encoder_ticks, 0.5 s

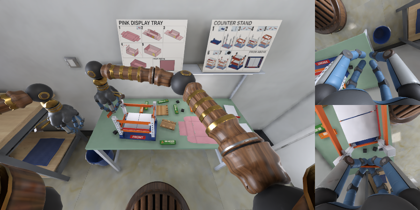R joints -11 89 -86 76 88 -94 -31, 584 300 239, 1 0 -100, -46 89 0, 7, tips 0 -14 177, 13 -1 177, -1 13 178, -14 1 177. L joints 93 98 -98 124 91 -79 -34, 474 521 187, 0 0 -100, -42 91 0, 22, tips 0 21 179, 21 0 178, 0 -20 179, -21 0 179. Torso joints 320. Base. Head 0 46. Camera 117 6 765, 69 0 -72, 0 -100 0
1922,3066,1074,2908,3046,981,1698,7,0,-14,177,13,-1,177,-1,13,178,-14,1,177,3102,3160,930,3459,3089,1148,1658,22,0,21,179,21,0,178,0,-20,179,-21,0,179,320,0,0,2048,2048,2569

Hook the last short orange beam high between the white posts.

1950,3060,1075,2939,3040,978,1638,0,-1,-3,170,0,9,169,7,-2,169,-1,-9,169,3102,3160,930,3459,3089,1148,1658,22,0,21,178,21,0,178,0,-21,179,-21,0,179,320,0,0,2048,2048,2569
